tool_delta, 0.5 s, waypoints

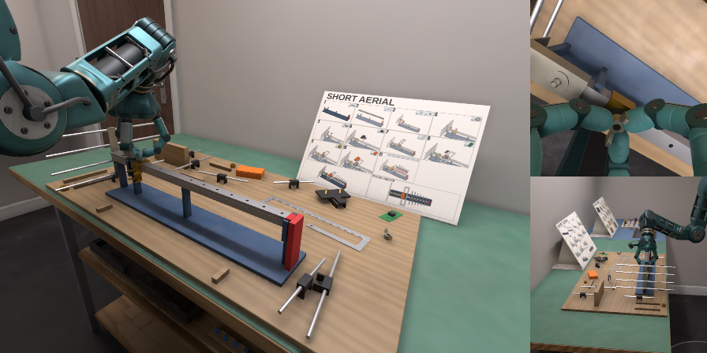R -269 196 554, -2 100 2, 88 3 -48, 10, tips 0 -15 136, 11 6 136, -10 6 136. Base. Camera 315, 2 38 93, 100 -5 0

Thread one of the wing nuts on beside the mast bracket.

R499499502500500500490t500506496i496494496m501496498 B500500500
